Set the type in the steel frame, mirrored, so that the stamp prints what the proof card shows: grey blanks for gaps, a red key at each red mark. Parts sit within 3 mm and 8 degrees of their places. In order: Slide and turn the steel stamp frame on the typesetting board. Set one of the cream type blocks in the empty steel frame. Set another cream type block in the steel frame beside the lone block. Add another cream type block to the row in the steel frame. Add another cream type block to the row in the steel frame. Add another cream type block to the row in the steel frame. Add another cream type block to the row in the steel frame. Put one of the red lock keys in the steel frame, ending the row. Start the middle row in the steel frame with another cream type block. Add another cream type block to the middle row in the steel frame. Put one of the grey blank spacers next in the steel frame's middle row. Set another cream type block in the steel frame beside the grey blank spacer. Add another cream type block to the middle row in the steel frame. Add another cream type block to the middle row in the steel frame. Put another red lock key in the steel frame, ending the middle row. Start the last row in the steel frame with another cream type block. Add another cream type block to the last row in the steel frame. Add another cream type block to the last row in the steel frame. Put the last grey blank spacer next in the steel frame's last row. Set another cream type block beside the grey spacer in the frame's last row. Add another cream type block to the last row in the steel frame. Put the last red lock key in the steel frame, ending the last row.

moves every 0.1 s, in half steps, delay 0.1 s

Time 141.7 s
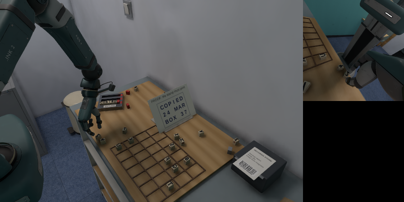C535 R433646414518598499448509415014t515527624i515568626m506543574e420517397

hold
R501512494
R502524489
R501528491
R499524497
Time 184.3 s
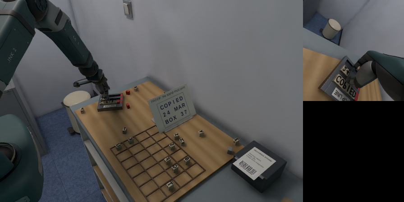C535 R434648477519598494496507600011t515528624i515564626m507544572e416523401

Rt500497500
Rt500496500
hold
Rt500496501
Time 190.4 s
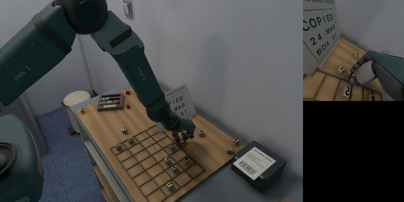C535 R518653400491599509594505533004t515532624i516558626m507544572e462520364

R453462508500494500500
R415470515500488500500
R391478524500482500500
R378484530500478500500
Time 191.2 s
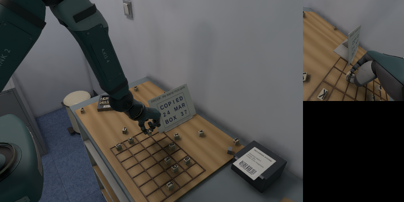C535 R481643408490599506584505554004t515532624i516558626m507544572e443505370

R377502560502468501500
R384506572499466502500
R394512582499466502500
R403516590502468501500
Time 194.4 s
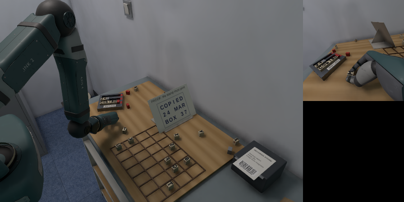C535 R440654440473564572595505531007t515530624i516560626m507544572e432534402

Rt500499500i499505500m500500501
Rt500501500
Rm500500502
hold
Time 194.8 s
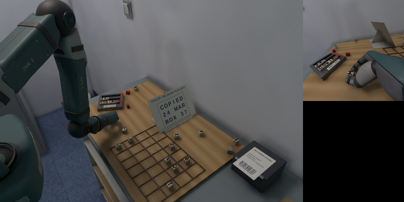C535 R440654440473564572595505531011t515528624i515565626m507544574e432534402

hold
hold
R500484500t500497500i500504500
R500468500497502505500
R501460498482508522500t500497500
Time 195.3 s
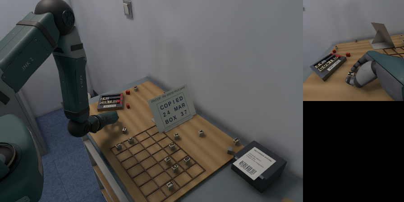C535 R440651440472564571595507531015t515526624i515568626m507544574e431530400

R500464496467518538500
R500470488451528552500
R496480481440536559500
R496486481431542558500
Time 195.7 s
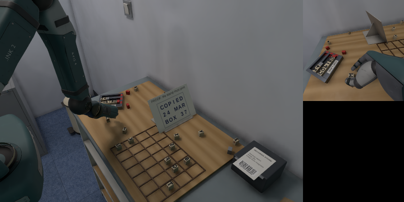C535 R439645438460573556589545505017t515525624i515569626m507544574e426510388

R498490485427546553500
R503494492422548546500
R504498500419548539500
R506500513417546531500
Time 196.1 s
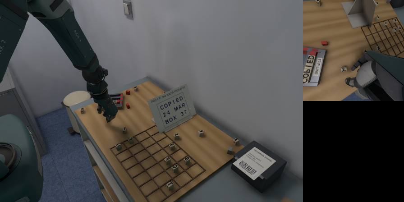C535 R438644434449581530563559449017t515525624i515569626m507544574e425510388

R507500523418544522500
R507502530427536515500
R509506531437528510500
R510510525452518505500
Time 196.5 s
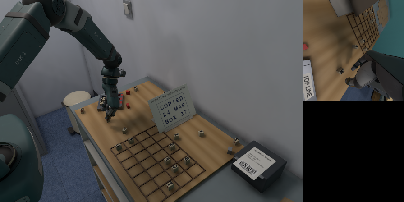C535 R440644439444583501538527411017t515525624i515569626m507544574e429531402

R507512519465512504500
R504514509477508502500
R501512503486506500500
R501508498
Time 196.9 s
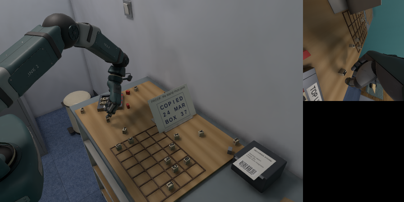C535 R440646441442581489531510405017t515525624i515569626m507544574e431545407

R503504499
R503502499500500500500
R500502500
hold
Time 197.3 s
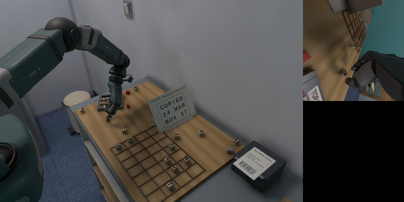C535 R441647441442581489531509405017t515525624i515569626m507544574e431546407

hold
hold
R502502501495494511500
R502508504491486522500
R503518507488482530500
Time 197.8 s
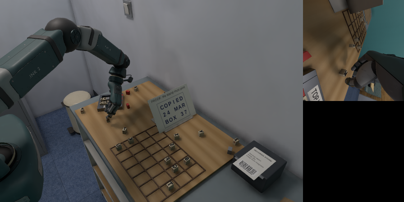C535 R440647441439578485533508406017t515525624i515569626m507544574e432552408

R503524507488482530500
R502526501493488522500
R501526498496496510500
R501516498
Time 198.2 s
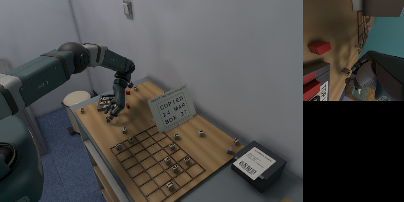C535 R440652441428564474541509409017t515525624i515569626m507544574e433569409

hold
hold
R501500498
Rt500506500i500493500
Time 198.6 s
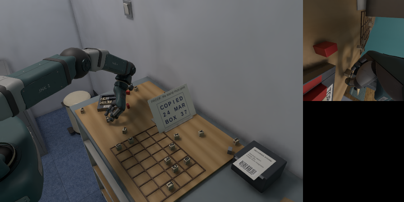C535 R440652441428564474541508409017t515525624i515569626m507544574e433570409

hold
Ri501493500
Rt500505500i501493500
Rt500501499i500496499
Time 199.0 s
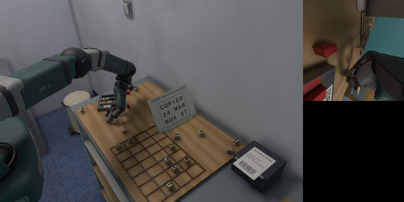C535 R440652441428564474541508409008t515530625i515562626m507544574e433569409

Rm500500499
Rt500501499m500500498
hold
hold
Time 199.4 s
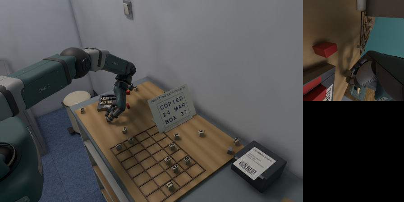C535 R440652441428564474541508409009t515529624i515561626m507544573e433569409

R500498500505506489500
R501498498510512476500
R499494497516522460500
R497494493517534450500
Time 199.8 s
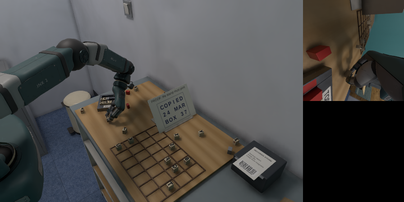C535 R441653441437576484534508406009t515529624i515561626m507544572e432557408

R496494495516544441500
R496494495511552441500
R495496497504554448500
R497498498502552456500
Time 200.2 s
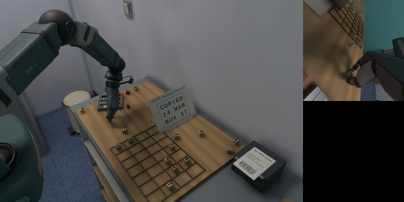C535 R442652441471596507503508400009t515529624i515561626m507544572e428538405

R498498499500544467500
R500498500498532477500
R500498500497520486500
R501494498500510493500
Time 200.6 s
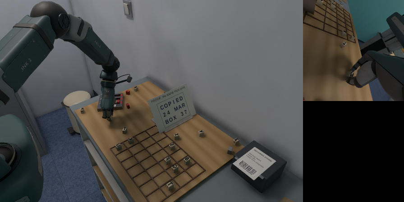C535 R442652441493599511479509403009t515529624i515561626m507544572e426535405

R501480498506496501500
R504468498512478510500
R505462503525456520500
R508464510535436524500
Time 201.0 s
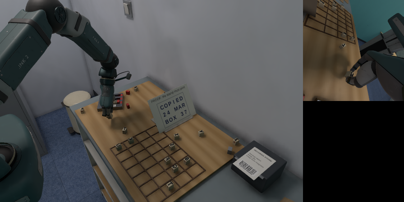C535 R443647442484597518493518402009t515529624i515561626m507544572e426528401

R509470520541420525500
R509478527542410524500
R507486535542404519500
R506490539539402513500
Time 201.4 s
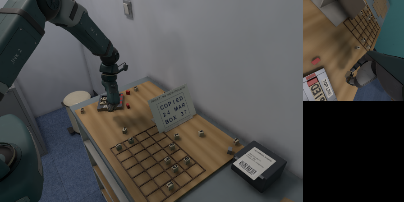C535 R443641447453585526544548424009t515529624i515561626m507544572e427520396

R502492542538400507500
R501494543537398502500
R498496544533398497500
R497498543529400492500
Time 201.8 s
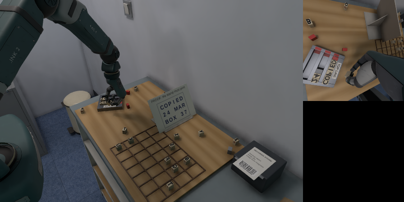C535 R443640456439579502579561494009t515529624i515561626m507544572e427519395

R494498543527398486500
R491498544526398481500
R487498544524398477500
R485498543521400473500
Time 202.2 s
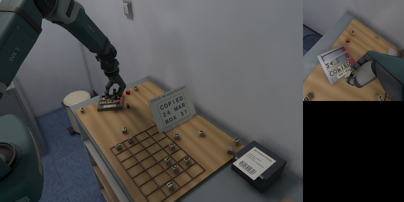C535 R442640465459588478566546559009t515529624i515561626m507544572e425519397

R483500542521400471500
R482502540518404467500
R481504538516414467500
R482504536513424468500
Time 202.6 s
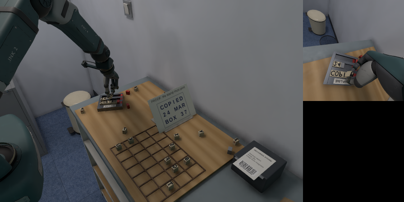C535 R440641472493596473527528592009t515529624i515561626m507544572e421520398

R484506530513440472500
R488508523509456478500
R494512513504472486500
R499512506503486492500
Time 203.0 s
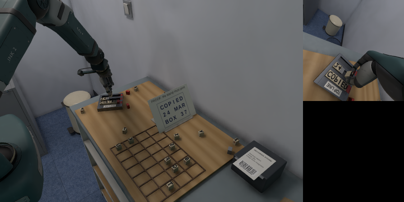C535 R439642477517597481498520598009t515529624i515561626m507544572e418522400

R501508503502494497500
hold
hold
R500500500
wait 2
R500508500
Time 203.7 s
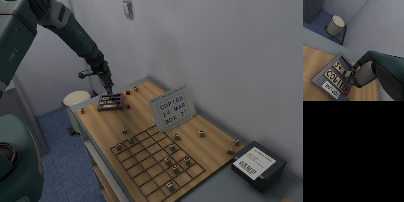C535 R439643478519597482495519598009t515529624i515561626m507544572e418522401

R497514501500498500500
R494516501497498501500
R493514500
R494512501497500501500
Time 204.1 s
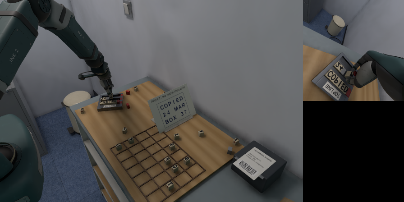C535 R438646478519596481494520598009t515529624i515561626m507544572e418524402

R497508501
R499504502
R499502502
R498502499508500498500
